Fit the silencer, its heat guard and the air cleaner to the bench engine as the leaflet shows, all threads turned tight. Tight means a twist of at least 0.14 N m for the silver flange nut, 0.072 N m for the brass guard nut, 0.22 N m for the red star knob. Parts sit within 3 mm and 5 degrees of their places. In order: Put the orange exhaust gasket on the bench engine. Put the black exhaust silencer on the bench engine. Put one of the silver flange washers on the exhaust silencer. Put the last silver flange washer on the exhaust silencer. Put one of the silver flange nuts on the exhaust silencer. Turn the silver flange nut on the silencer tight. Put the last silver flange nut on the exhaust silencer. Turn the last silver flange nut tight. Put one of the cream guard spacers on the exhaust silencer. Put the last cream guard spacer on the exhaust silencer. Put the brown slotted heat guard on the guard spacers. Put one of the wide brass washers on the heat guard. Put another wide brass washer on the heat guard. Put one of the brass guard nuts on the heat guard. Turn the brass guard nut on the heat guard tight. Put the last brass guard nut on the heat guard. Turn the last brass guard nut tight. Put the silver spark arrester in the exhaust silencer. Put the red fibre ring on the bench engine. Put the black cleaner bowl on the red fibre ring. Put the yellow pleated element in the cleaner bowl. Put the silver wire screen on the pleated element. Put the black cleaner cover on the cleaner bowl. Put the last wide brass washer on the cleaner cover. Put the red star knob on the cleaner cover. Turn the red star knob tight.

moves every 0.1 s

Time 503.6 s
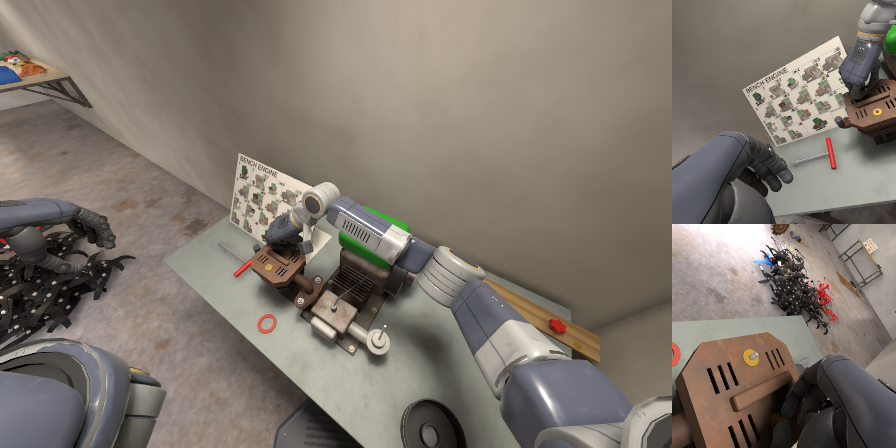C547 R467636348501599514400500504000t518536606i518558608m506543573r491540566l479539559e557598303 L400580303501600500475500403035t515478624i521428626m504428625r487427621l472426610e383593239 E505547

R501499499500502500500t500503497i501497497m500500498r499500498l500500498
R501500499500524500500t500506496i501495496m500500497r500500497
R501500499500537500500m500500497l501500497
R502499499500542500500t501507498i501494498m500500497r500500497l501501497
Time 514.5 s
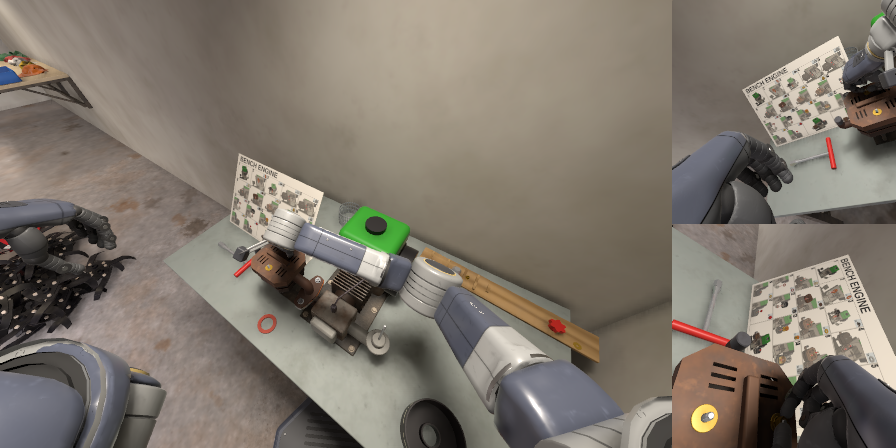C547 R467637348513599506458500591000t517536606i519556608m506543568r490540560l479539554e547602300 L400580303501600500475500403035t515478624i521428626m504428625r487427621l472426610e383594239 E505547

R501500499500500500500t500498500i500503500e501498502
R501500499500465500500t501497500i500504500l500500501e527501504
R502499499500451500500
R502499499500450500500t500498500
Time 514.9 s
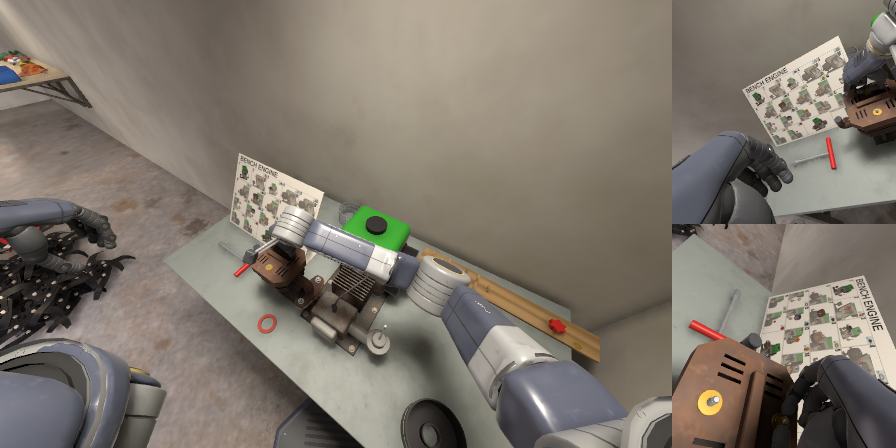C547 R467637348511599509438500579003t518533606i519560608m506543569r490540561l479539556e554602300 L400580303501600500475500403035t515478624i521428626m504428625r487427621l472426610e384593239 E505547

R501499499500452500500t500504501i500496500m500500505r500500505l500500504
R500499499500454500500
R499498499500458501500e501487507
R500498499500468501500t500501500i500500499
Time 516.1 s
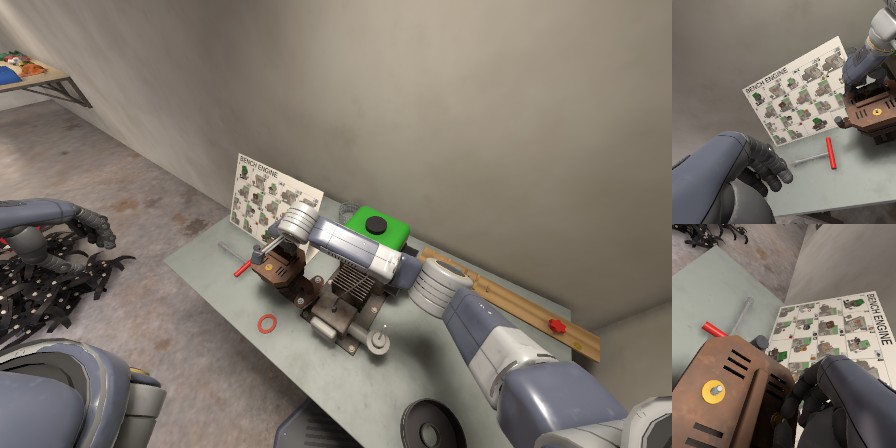C547 R467637348511599508437501577000t518536606i518557608m507543569r491540561l479540555e551603299 L400580303501600500475500403035t515478624i521428626m504428625r487427621l472426610e383593239 E505547

R501500499501541500500t500501500i500499500m500500502r500500501l500500501
R501500498501529500500t500499500i500502500
R501500498500513500500t500497501i499503500r500500502
Rt500496501i499504499
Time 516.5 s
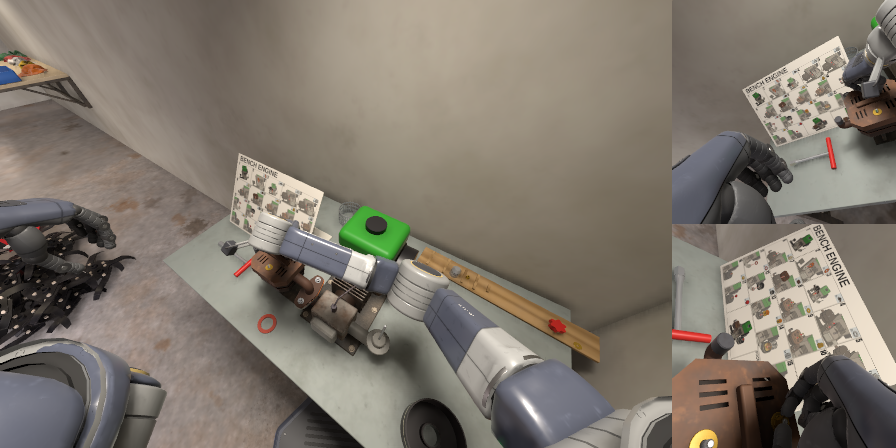C547 R467637347514599504475500597001t517535606i518558608m507543570r491540562l479540556e542602299 L400580303501600500475500403035t515478624i521428626m504428625r487427621l472426610e384593239 E505547

R502499500500500500500t500497500
R501499499t500499499i500503500m500500501r500500501l500499501
R500499499500492500500t500499500m500500502r500500502l500499502
R500499499500474500500l500499502
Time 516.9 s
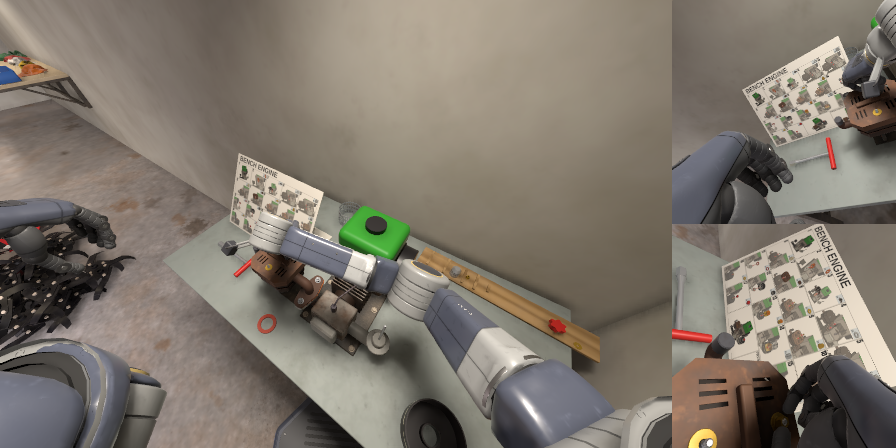C547 R467637348513599504471500596006t517532606i518562607m507543571r491540563l479539557e543602299 L400580303501600500475500403035t515478624i521428626m504428625r487427621l472426610e383593239 E505547

R501499499500461500500m500500503r499500502l500500502
R502499499500457500500l500500502e529501502
R501499499500457500500r500500502
R500499499500457501500
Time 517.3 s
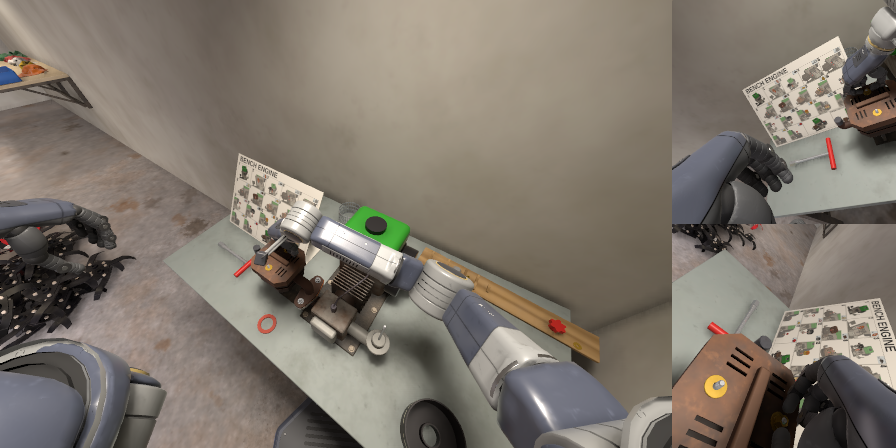C547 R467637348509599511420501560006t517531606i518562608m507543574r490540565l478539559e554604299 L400580303501600500475500403035t515478624i521428626m504428625r487427621l472426610e383593239 E505547

R500499499500456501500
R501499500500456501500
R501499500500465501500t500505500i500495500
R500499499500482501500
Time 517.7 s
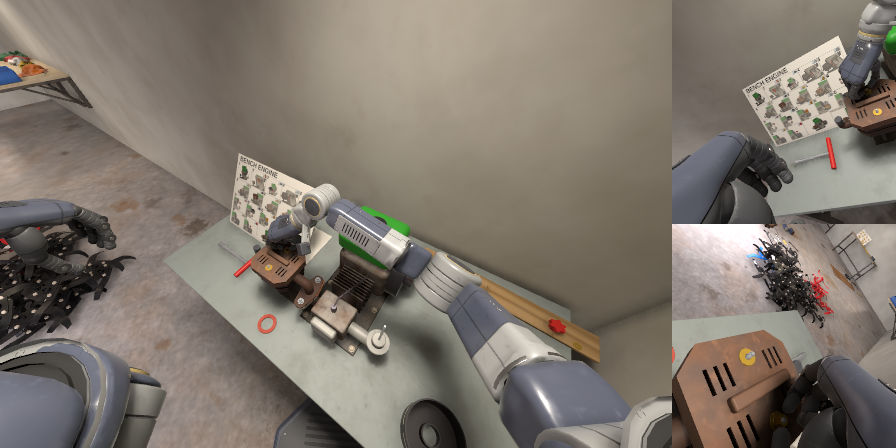C547 R467637348501599514400500504005t517532606i518562608m507543574r491540566l478539560e556600301 L400580303501600500475500403035t515478624i521428626m504428625r487427621l472426610e383593239 E505547

R500499498i500495500
Rt500499500i500495500
Rt501497500i501495500
Rt501502498i501496498
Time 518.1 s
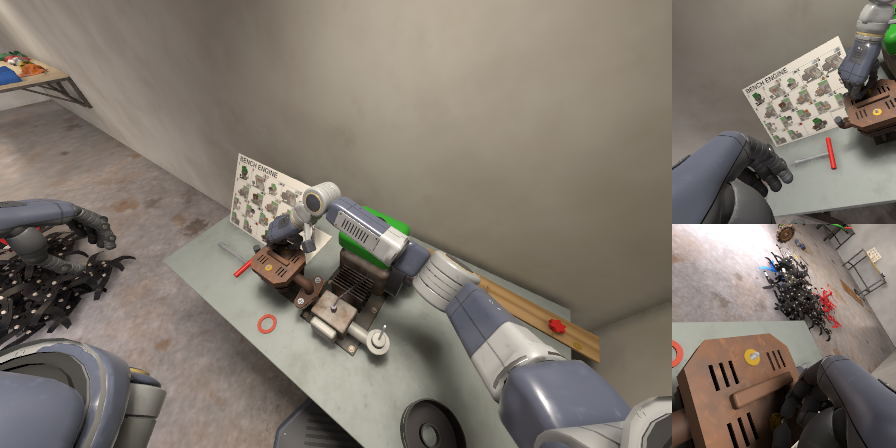C547 R466637348499599514400499499001t517534607i518556609m507543574r491540566l478539560e555600301 L400580303501600500475500403035t515478624i521428626m504428625r487427621l472426610e383593239 E505547

Rt502514492i503487491m500500498r500501498l500500498
Rt503524485i505480483m500500497r500500497l501500497
R502499499500503500500t504526481i506477480m500500497
R502500499500509500500t504527481i506475479m500500497r500500497l501501497
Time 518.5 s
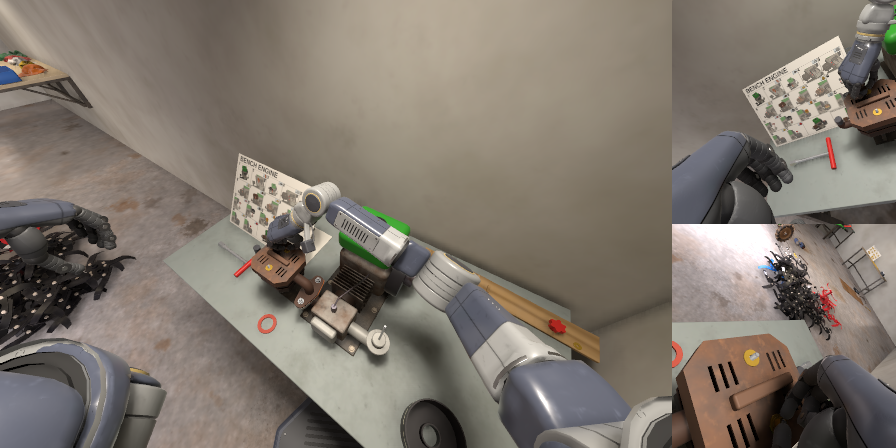C547 R466637348500599514400500501000t518535606i519556608m507543572r491540564l479539557e555600301 L400580303501600500475500403035t515478624i521428626m504428625r487427621l472426610e383593239 E505547

R502500499500513500500t504528480m500500497r500500497
R502500499500514500500t504527480m500500497l500500498e504501500
R502500499500514500500i506474478m500500497r499500497l500500498
R501500499500514500500
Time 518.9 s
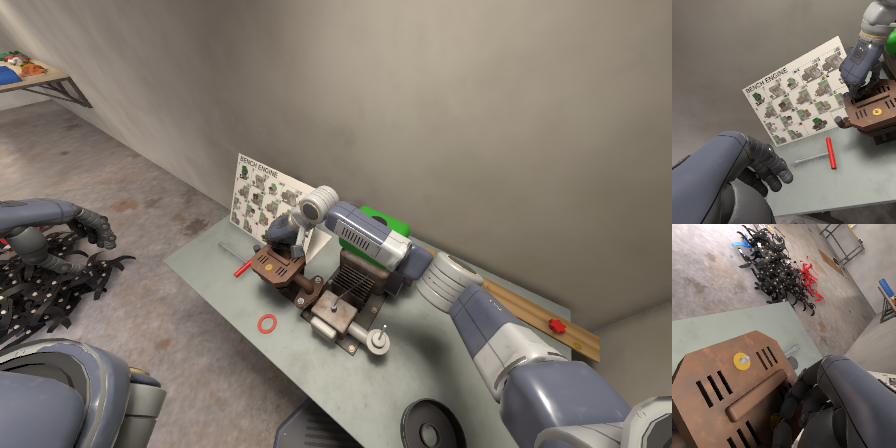C547 R466636348503599513402500521000t517536607i519556608m507543568r491540560l479540554e557601301 L400580303501600500475500403035t515478624i521428626m504428625r487427621l472426610e383593239 E505547

R501500499500514500500m500500497r500501497l500501498
R502500499501514500500
R502500499501514500500m500500497r500501498l500501498
R501500499500514500500
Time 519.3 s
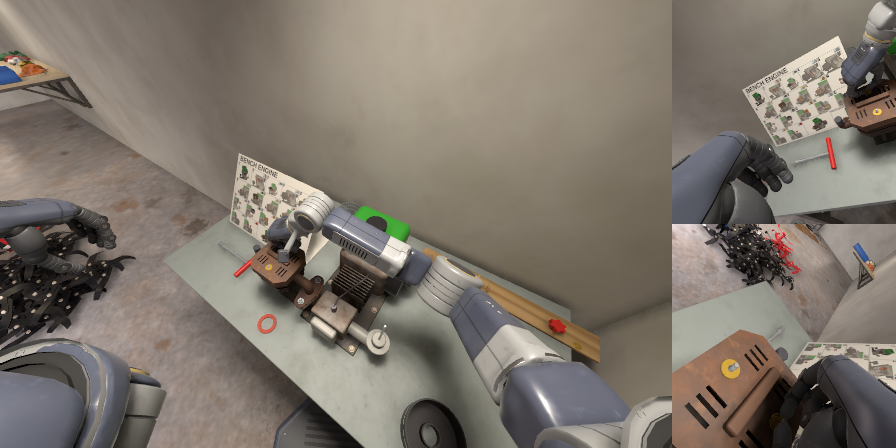C547 R467636348505599513408500540000t517536607i519556609m507543565r490541558l479541553e557603300 L400580303501600500475500403035t515478624i521428626m504428625r487427621l472426610e383593239 E505547

R501500499500514500500
R502500499500514500500m500501499r500501499l500501499
R502500499500514500500
R501500499500515500500
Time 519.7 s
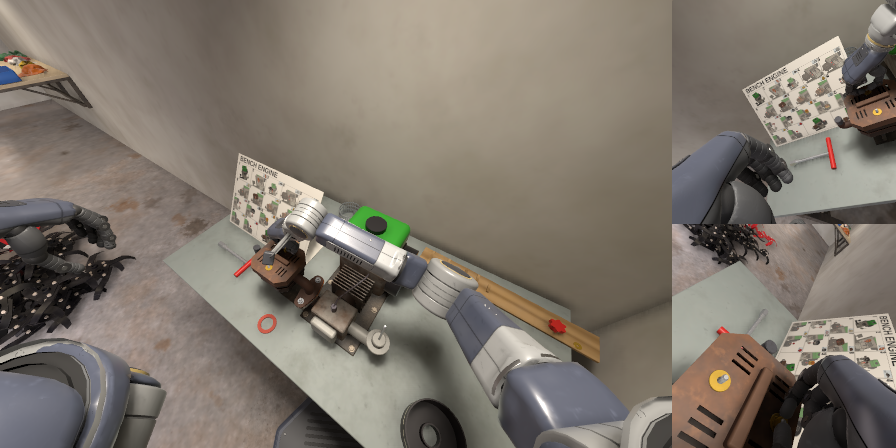C547 R467636348508599512419500558000t517536607i519556609m507544563r490541557l478542551e555603300 L400580303501600500475500403035t515478624i521428626m504428625r487427621l472426610e383593239 E505547

R501500499500512500500t502516490i503483489e495498501
Rt500502499i500498499
R501500499500501500500t500499500i500501500m500499500r500499500l500499500
Rt500497500i499503500
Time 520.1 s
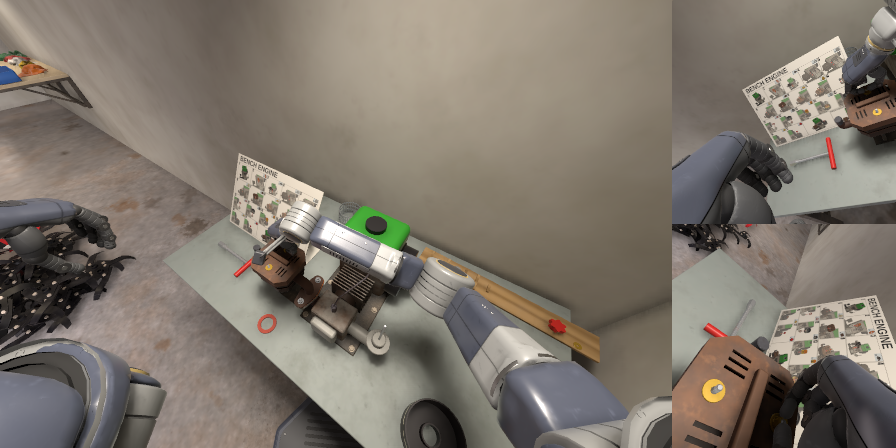C547 R467636348510599510428500569000t517536607i519556609m507544563r490542556l478542551e554603300 L400580303501600500475500403035t515478624i521428626m504428625r487427621l472426610e383593239 E505547

Rt500496500i499504500
R501500499t500494500i499507499m500500503r500500502l500500501
Rt500497500i499505500m500500506r500499504l501498503
Ri500503500m500501507r500499507l501498505
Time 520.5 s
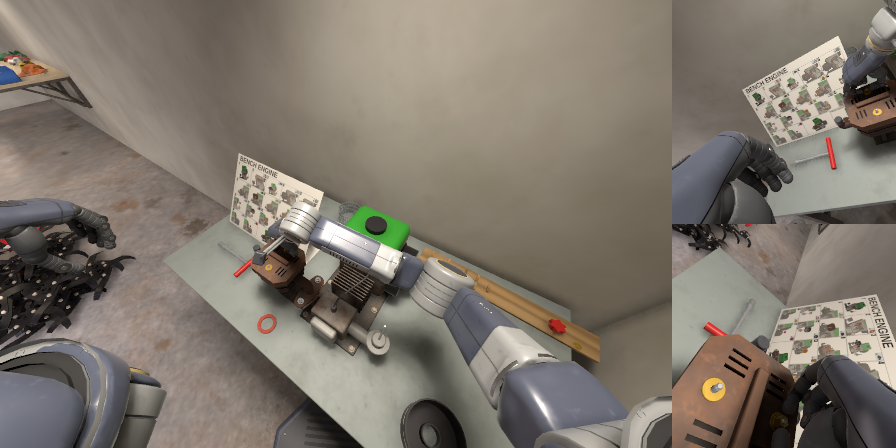C547 R467637348510599510428500569008t517530607i518563608m507543566r491540558l478541552e554603300 L400580303501600500475500403035t515478624i521428626m504428625r487427621l472426610e383593239 E505547

Rt500501500m499500506l501499503
Rm499500505l500500502
Rr500500502l500500502
Rm500500502r500500502
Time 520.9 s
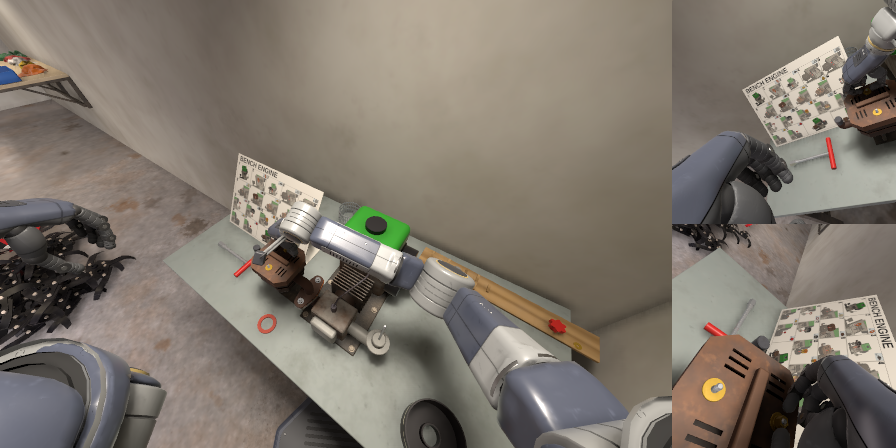C547 R467637348510599510428500569007t517531607i518563608m506543573r491540564l478539556e554603300 L400580303501600500475500403035t515478624i521428626m504428625r487427621l472426610e383593239 E505547

Ri500499499
R501499499500493500500m500500501l500500502
R501500499500478500500r499501501
R501500499500466500500
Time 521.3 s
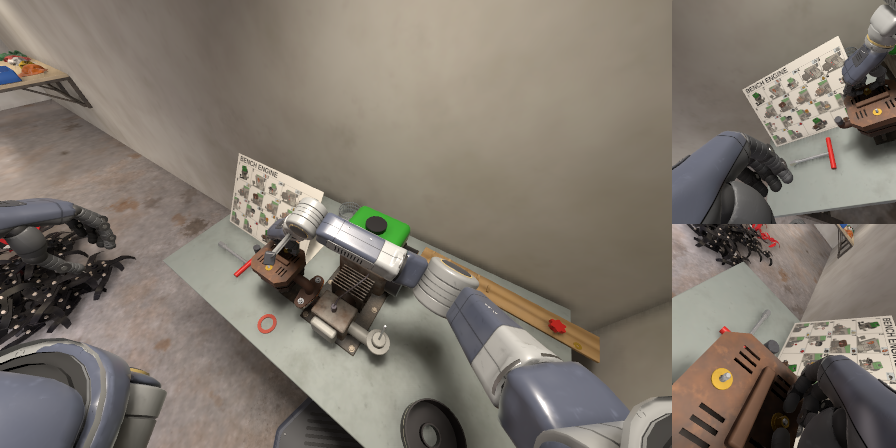C547 R467637348508599512414501551007t517531607i518563608m506543574r490540566l478539559e556603300 L400580303501600500475500403035t515478624i521428626m504428625r487427621l472426610e383593239 E505547

R501499499500462500500l501500501
R500498499500462501500
R500498500500463501500
R500499499500469501500t500505500i500495500
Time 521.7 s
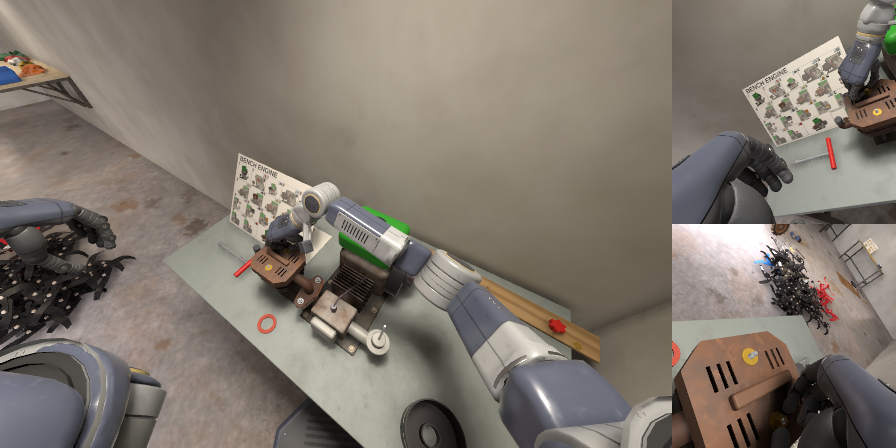C547 R466637348500599514400500498007t517531607i518563608m506543574r490540566l479539559e556600302 L400580303501600500475500403035t515478624i521428626m504428625r487427621l472426610e383593239 E505547

R500499498501484501500
Ri500495500
Rt501497500i501495500
R501499498500500500500i501495500
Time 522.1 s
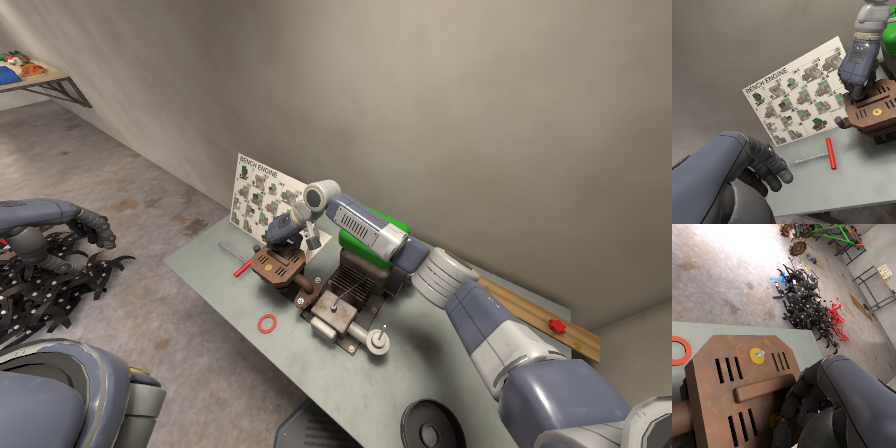C547 R466637348498599514401499489001t517535607i518558608m506543574r490540566l479539559e554599302 L400580303501600500475500403035t515478624i521428626m504428625r487427621l472426610e383593239 E505547

Ri500497500
Rt501509495i502492494m500500499r500500499l500500499
R502500500t502521488i504483487m500500497r500500497l500500498
Rt504527481i506477479l500500497
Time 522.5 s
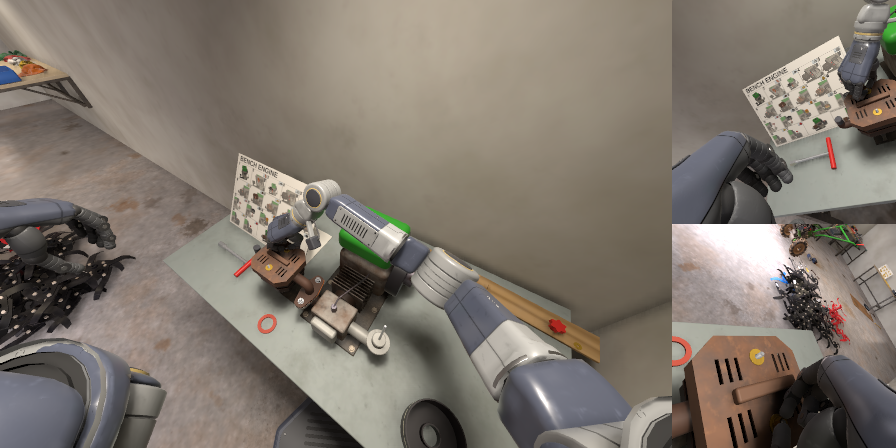C547 R466637348498599514401500489000t518535605i519556608m506543573r490540565l479539558e555599302 L400580303501600500475500403035t515478624i521428626m504428625r487427621l472426610e384593239 E505547

Rt503525483m500500497r500500497
R502500499500503500500t503527481i506474478m500500497r500500497l501501498
R502500499500508500500m500500497l501501498
R501500499500512500500t503526481m500500497r500500497l501501498
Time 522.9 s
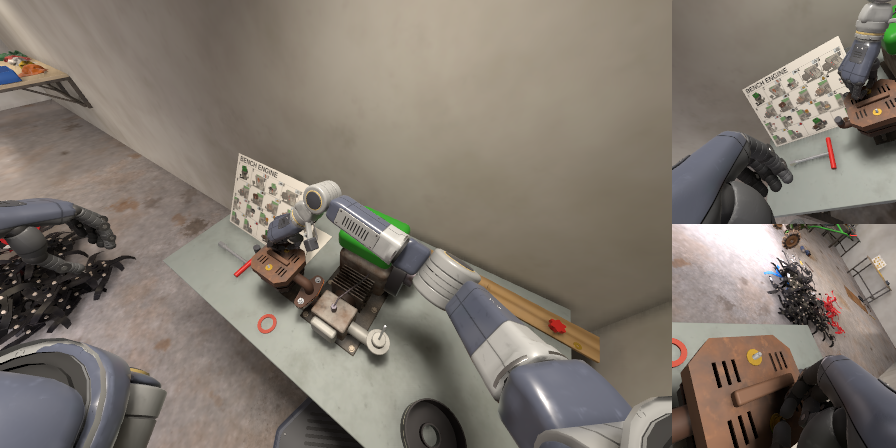C547 R466636348499599514400499497000t518536606i519556609m506543568r490540561l479540555e555599302 L400580303501600500475500403035t515478624i521428626m504428625r487427621l472426610e383593239 E505547

R501501499500513500500i506474477m500500497l500500498e505501500
R501501500500514500500m500500497r500501497l500500498
R501501500500514500500
R501501499500514500500m500501497r500501497l500501498
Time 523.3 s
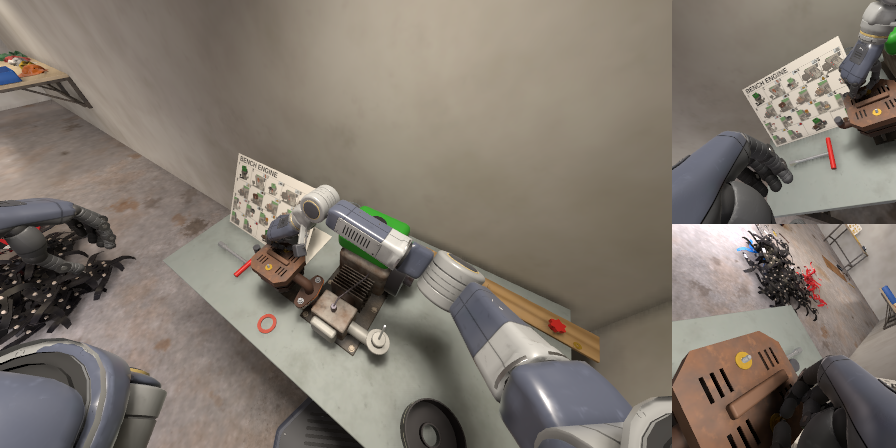C547 R466636348502599514402499518000t518536606i519557609m506543565r490541558l479540553e557600302 L400580303501600500475500403035t515478624i521428626m504428625r487427621l472426610e383593239 E505547

R501501499500514500500
R501501499500513500500
R501501500500513500500m500501499r500501499l500501499
R501501500500514499500
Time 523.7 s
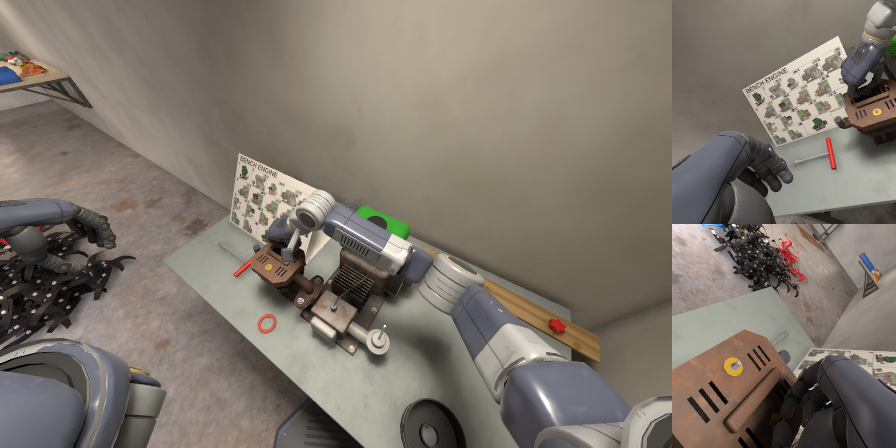C547 R466636348504599513406499535000t518536606i519556609m506545563r490541557l478542551e558601301 L400580303501600500475500403035t515478624i521428626m504428625r487427621l472426610e383593239 E505547

R501501499500514499500
R501501499500511500500t501515491i503483489
R501501500500506500500t500502499i500498499
Rt500499500i500501500r500499500
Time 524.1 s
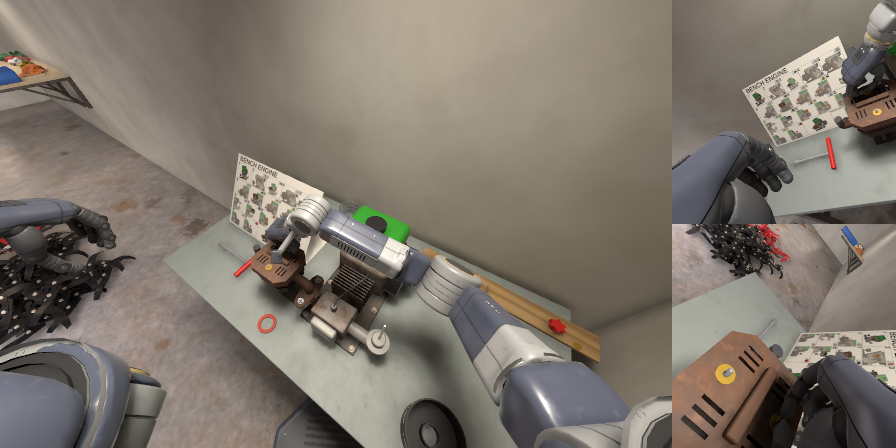C547 R467636348507599512413500549000t518536606i519556609m506545563r490542556l478542551e557602301 L400580303501600500475500403035t515478624i521428626m504428625r487427621l472426610e383593240 E505547

Rt500497500i499503500
Rt500496500i499505500
R501500499t500494500i499507499m500499503r500500502l500499502
Rt500496500i500504499m500499506r500501504l500499503
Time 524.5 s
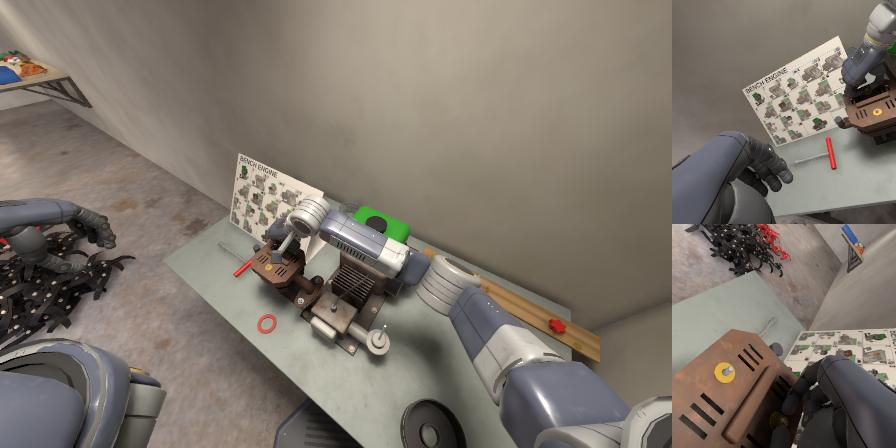C547 R467637348507599512413500549008t518531606i518562608m506544564r490541557l478542552e557602300 L400580303501600500475500403035t515478624i521428626m504428625r487427621l472426610e383593239 E505547

Rt500499500r500499505l500498503
Rm500500506r500499503l501498505
Rm500500506r500498504l501499503
Rl500500503
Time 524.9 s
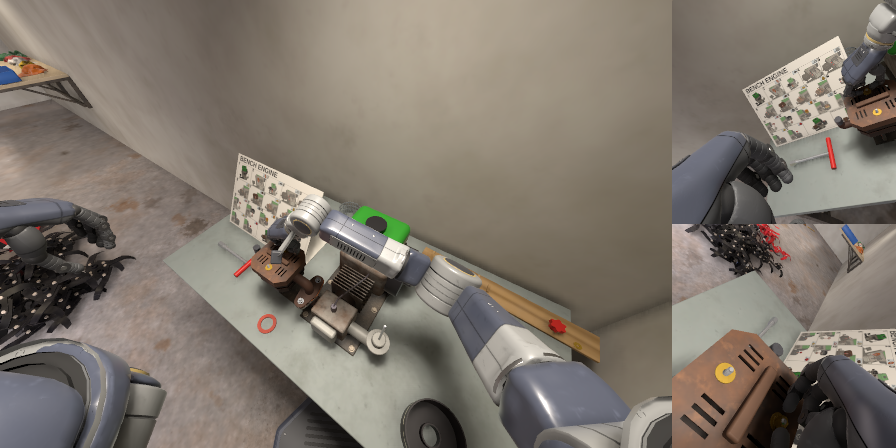C547 R467637348507599512413500549008t518531606i518563608m506544572r490540562l478540556e557602300 L400580303501600500475500403035t515478624i521428626m504428625r487427621l472426610e383593239 E505547

Rr500500502l500500502
Rm500500501r500500502
R501499499500496500500l501500502
R501499498500486500500r500500502
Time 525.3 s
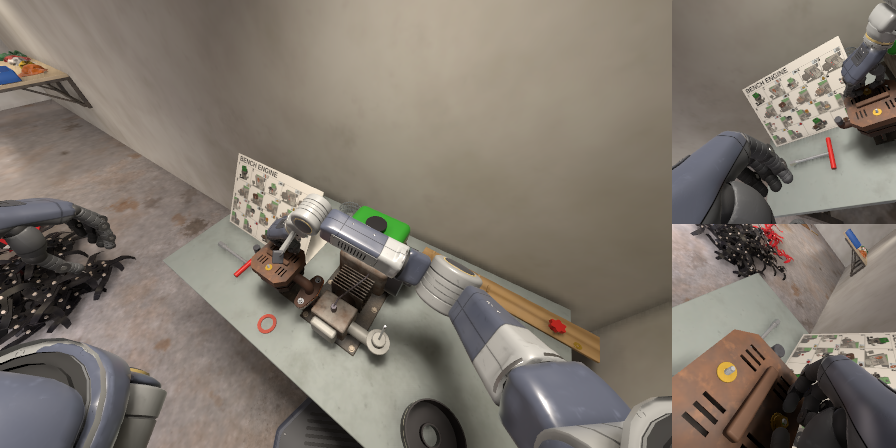C547 R467637348507599512410500544008t518531606i518563608m506544574r490539565l479540559e557602300 L400580303501600500475500403035t515478624i521428626m504428625r487427621l472426610e383593239 E505547

R501499499500484501500t499504501i500495500m500500501l501500501
R501499500500491501500r500501501
Ri500495500
Rt500503500i501495500
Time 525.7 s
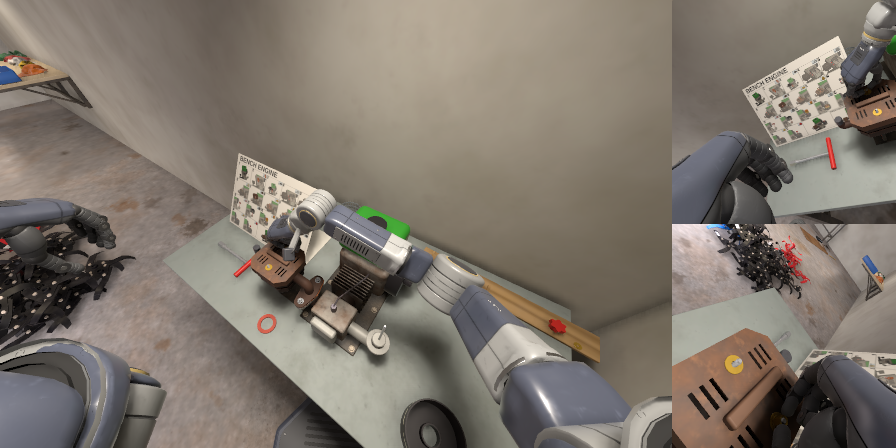C547 R467637348504599513405500533002t517534607i518559608m506544574r490540566l479540559e557602301 L400580303501600500475500403035t515478624i521428626m504428625r487427621l472426610e383593239 E505547

R500499498i500495500
Rt500497500i500497500
Rt502507495i502491494m500500499r500500499l500500499
Rt503518487i504483486m500500497r500500497l500500497
Rt504526481i506476479
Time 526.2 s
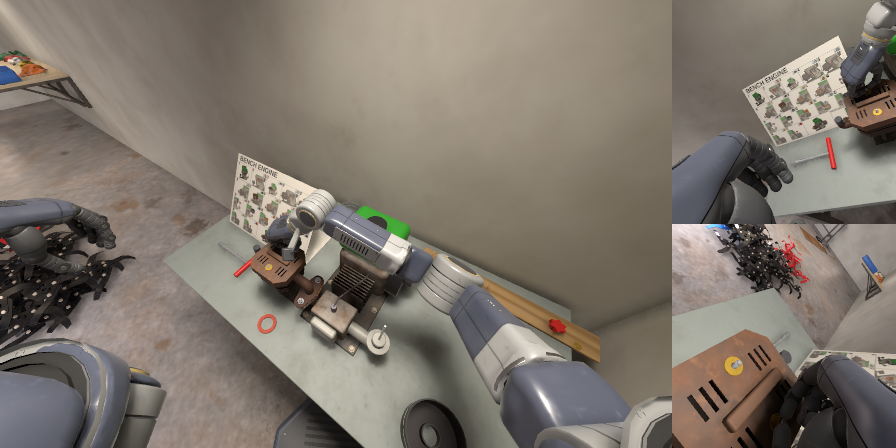C547 R466637348504599513406500533000t518535606i519556608m506544573r490540565l479540558e557601301 L400580303501600500475500403035t515478624i521428626m504428625r487427621l472426610e383593239 E505547

Rm500500497r500500497
R501499498500503500500t504527481i506474479m500500497r500500497l500500498e501497501
R501500499500509500500t504527480i506474478m500500497l500500498
R501500499500513500500m500500497r500500497l501501498
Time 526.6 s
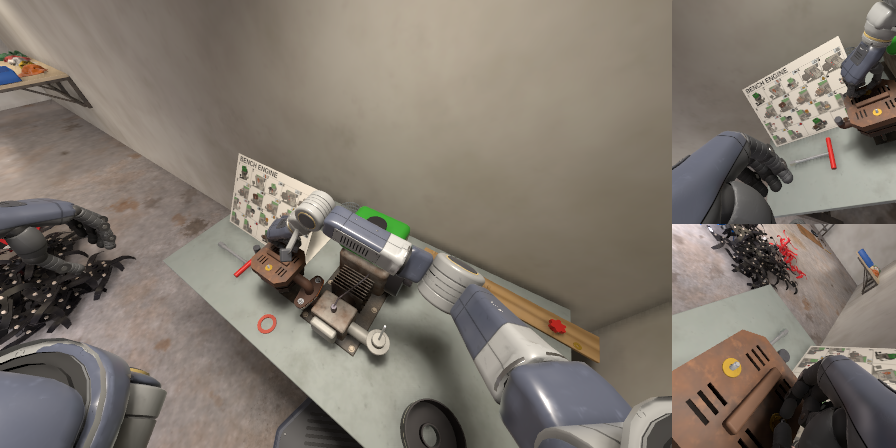C547 R466637348505599513408500539000t517536606i519556609m506544569r491540561l479540555e558601301 L400580303501600500475500403035t515478624i521428626m504428625r487427621l472426610e383593239 E505547

R501500499501515500500m500500497r500500497l501501498
R501500499501515500500
R502500499500515500500m500500497r499501497l500500498
R501500499500515500500
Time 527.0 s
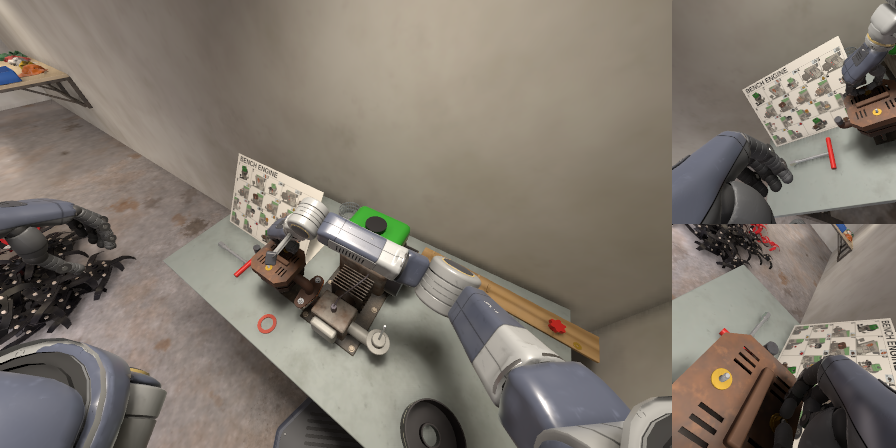C547 R467637348508599512419499558000t516536606i519556609m506544566r491540558l479541553e556602300 L400580303501600500475500403035t515478624i521428626m504428625r487427621l472426610e383593239 E505547

R501500499500515499500i506474477m500500497l499500498
R501500499500515500500
R501500499500515500500
R501500499500512500500t503516490i503483489m500501500e493497502
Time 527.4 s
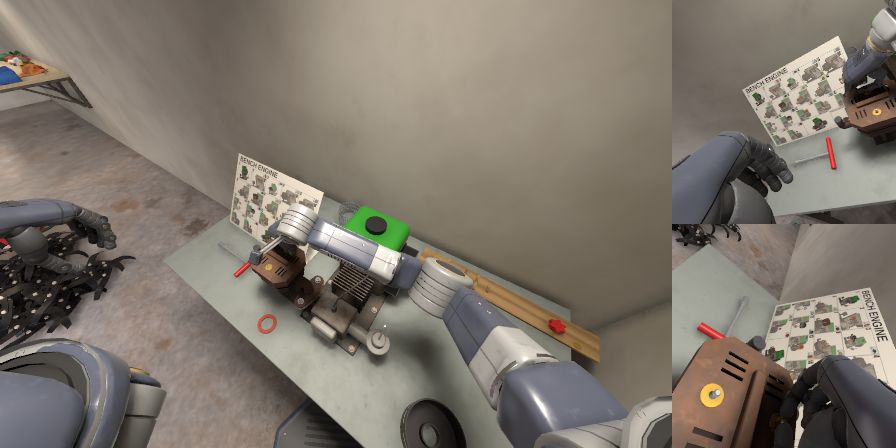C547 R467637348510599509434500575000t516536606i519556609m506544563r490541557l478541551e552603300 L400580303501600500475500403035t515478624i521428626m504428625r487427621l472426610e383593239 E505547

R501500499500507500500t500502499i500498499m500500501l501500501
Rt500499500i500501500
Rt501497500i500503500
Rt501496500i500504500
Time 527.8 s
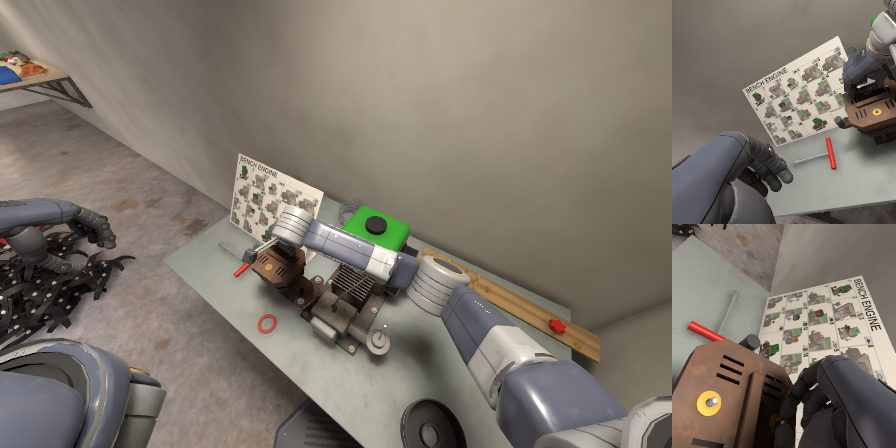C547 R467636348511599509439500579000t516535606i519557609m506544564r490541557l478541552e552602300 L400580303501600500475500403035t515478624i521428626m504428625r487427621l472426610e383593239 E505547

R501500499t501494500i499507499m500500502r500500502l500500501
Rt501497500i499505499m500499506l500500503
Ri499502499m500500506r500499506l500499503
Rm500500506r500499504l501498503
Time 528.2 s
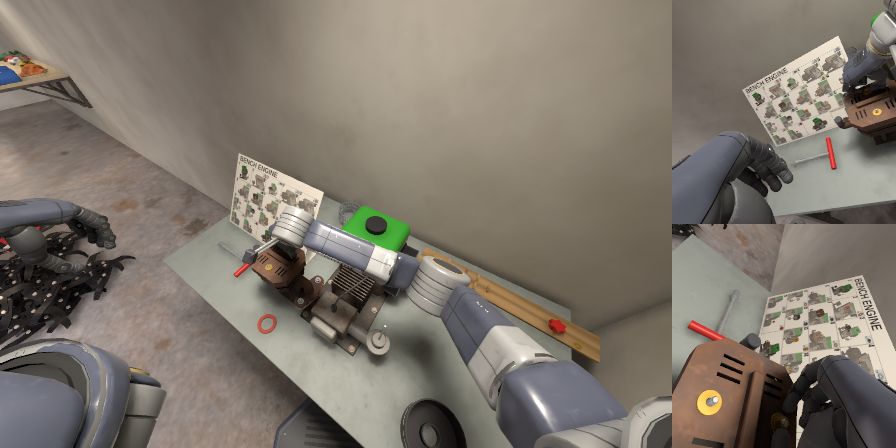C547 R467637348511599509439500579008t517531606i518563608m506543569r490541560l478540554e552602300 L400580303501600500475500403035t515478624i521428626m504428625r487427621l472426610e383593239 E505547

Rm500500505l501498503
Rm500500502r500500502l501499503
Rm500500502r500500502
Rr500500502
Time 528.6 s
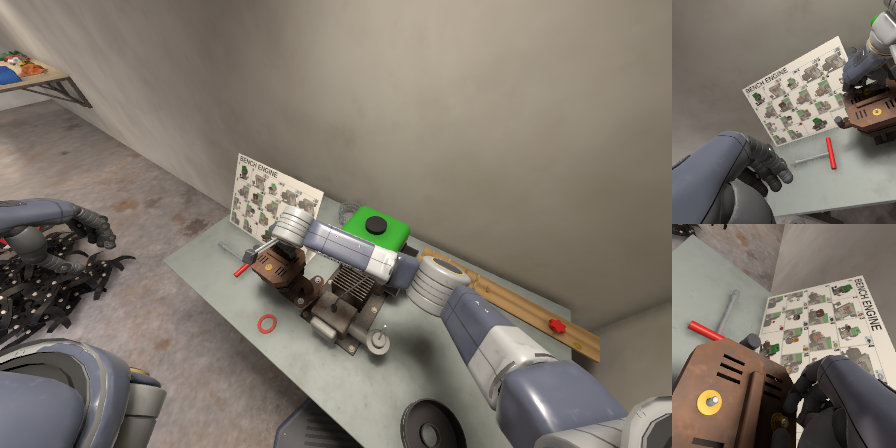C547 R467637348511599509439500579007t517531606i518563608m506543573r490540564l479538558e552602300 L400580303501600500475500403035t515478624i521428626m504428625r487427621l472426610e383593239 E505547

R503493499r500500502l500500501
R507481499500501500500
R517473499499503500500t500497500i500503500l500501501
R533474500499506501500
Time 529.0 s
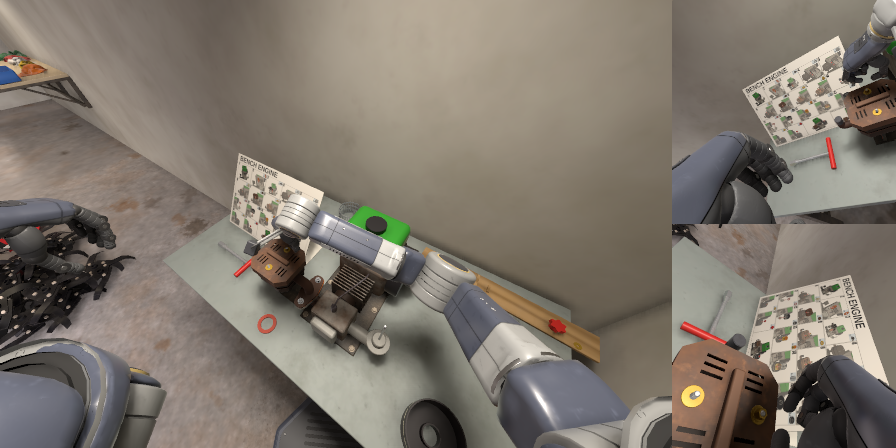C547 R472628348511599508441500581009t517529606i518564608m506543574r490540566l478539559e554600301 L400580303501600500475500403035t515478624i521428626m504428625r487427621l472426610e384593239 E505547

R546478500499508502500
R552482500499508502500e534504495
R553486499499509501500e534504493
R553488499498510501500e532506490
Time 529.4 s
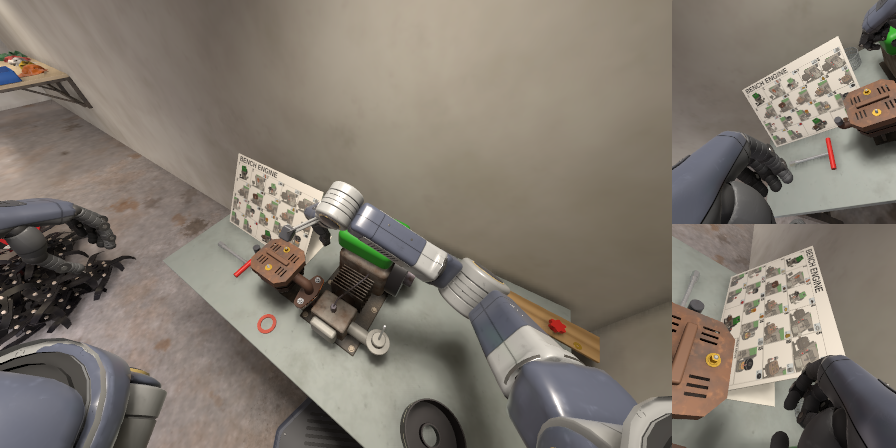C547 R494621348509599505453499588012t517528606i518566608m506543574r490540566l478539559e568603299 L400580303501600500475500403035t515478624i521428626m504428625r487427621l472426610e383593239 E505547

R553490500498511502500e530507487
R553492500499511502500e530508485
R554494500499511502500e528508483
R554496500499512502500e526508481
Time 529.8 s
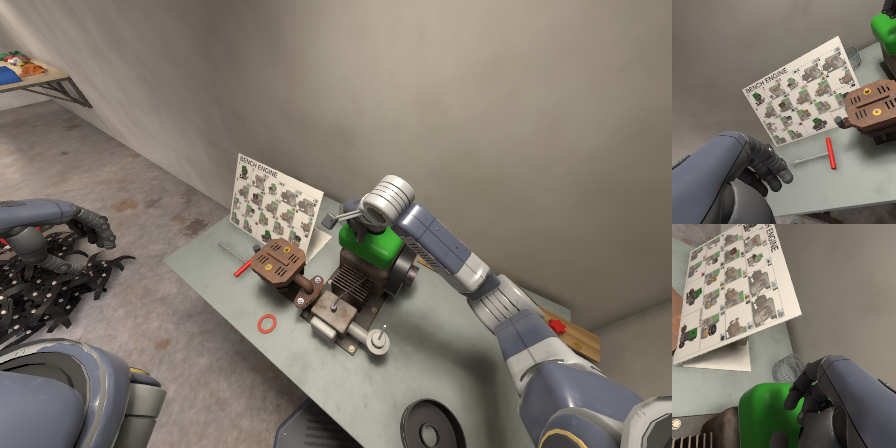C547 R518618348505600502469500595012t517528606i518566608m506543574r490540566l478539559e582607292 L400580303501600500475500403035t515478624i521428626m504428625r487427621l472426610e383593239 E505547

R554496500499512502500e524508480
R554498499499512503500e522509479
R554500499499513503500e521509477
R554501500499513503500
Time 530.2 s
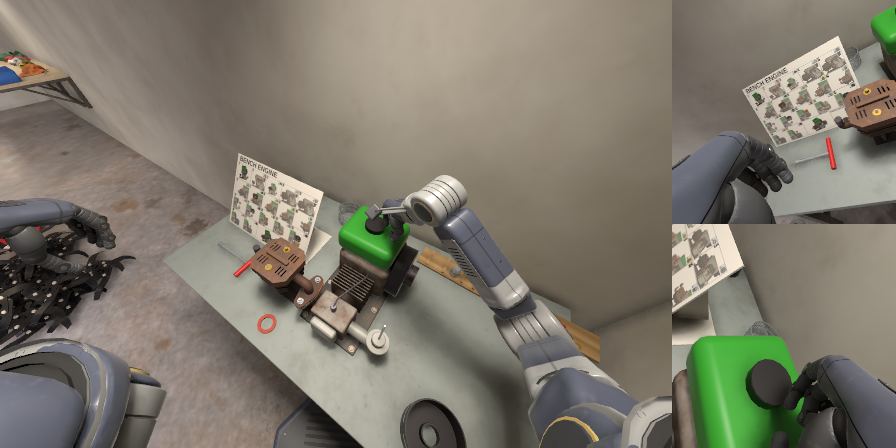C547 R542617349501600500488500599012t517528606i518566608m506543574r490540566l478539559e592611282 L400580303501600500475500403035t515478624i521428626m504428625r487427621l472426610e383593239 E505547

R554503500499513502500
R554505499500513502500
R553507499500513503500
R553509500500513503500e510508476
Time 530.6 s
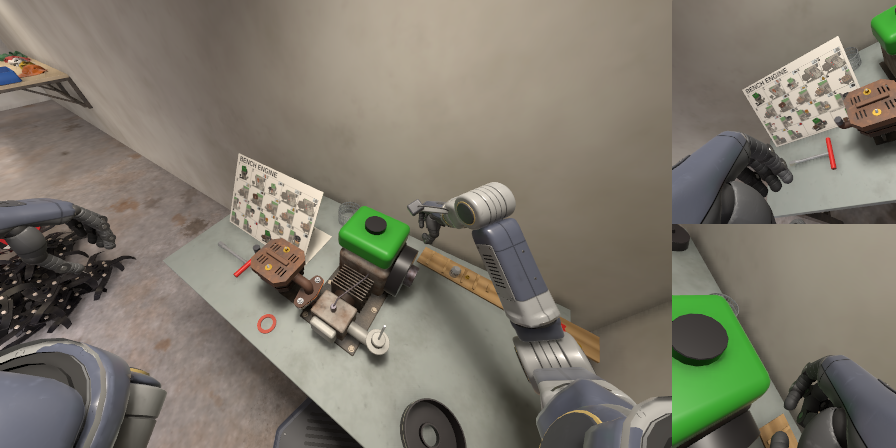C547 R565620349496600500508500600012t517528606i518566608m506543574r490540566l478539559e597615271 L399580303501600500475500403035t515478624i521428626m504428625r487427621l472426610e383593239 E505547

R553512500501513502500e509507476
R552515499501513502500e505508477
R550518499501513503500
R549521499501512503500
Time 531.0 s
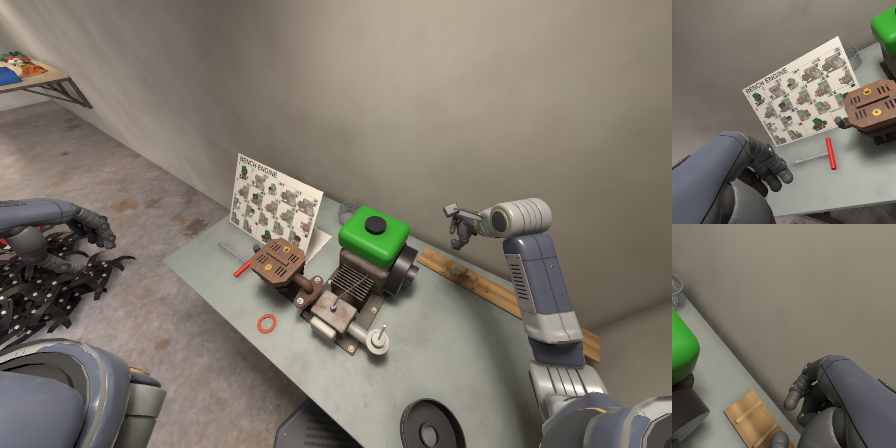C547 R585626349492600502525500597012t517528606i518566608m506543574r490540566l478539559e599619260 L399580303501600500475500403035t515478624i521428626m504428625r487427621l472426610e383593239 E505547

R547524499501512502500
R545528499501512502500
R541532499501511502500
R538536499501511502500e494507487
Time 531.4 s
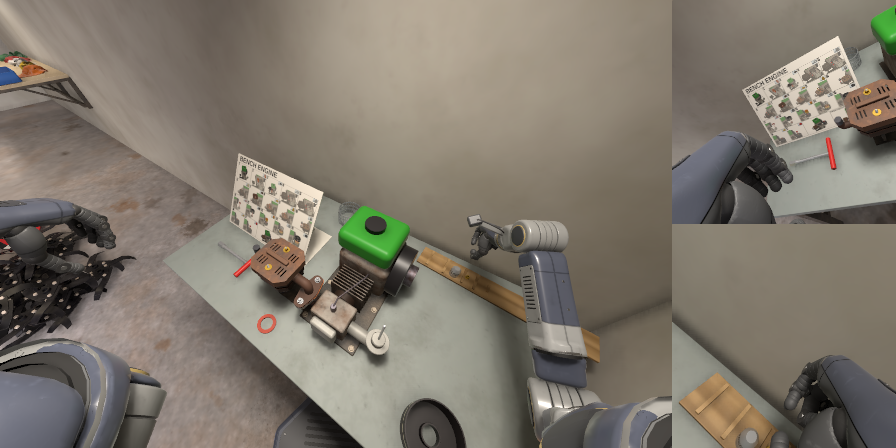C547 R607641349489599505544501590012t517528606i518566608m506543574r490540566l478539559e597624253 L399580303501600500475500403035t515478624i521428626m504428625r487427621l472426610e383593239 E505547

R533541499501511502500e493507488
R527545499502510501500e489509490
R521547499502509501500
R515548499501508501500
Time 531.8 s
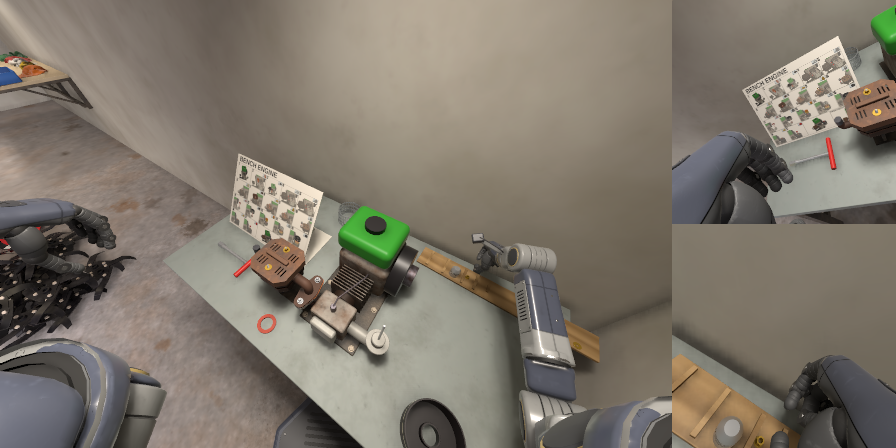C547 R617659349487599508555500583012t517528606i518566608m506543574r490540566l478539559e593627249 L399580303501600500475500403035t515478624i521428626m504428625r487427621l472426610e383593239 E505547

R509544500501507501500
R504536500501506501500
R501524499501504500500
R500511499
